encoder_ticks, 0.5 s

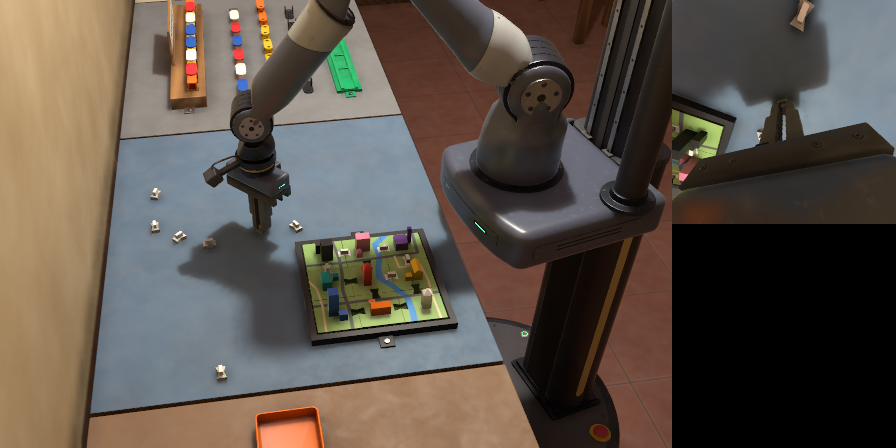R joints 17 54 89 0 37 -48, 497 -134 873, 0 1 -100, 51 -86 -1, 8. Torso joints 589. Base. Camera 753 916 1768, -27 -71 -64, -93 36 -1
2244,2663,3057,2053,2474,1499,8,589,0,0,2048

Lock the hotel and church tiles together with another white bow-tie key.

2232,2628,3093,2052,2469,1476,0,589,0,0,2048
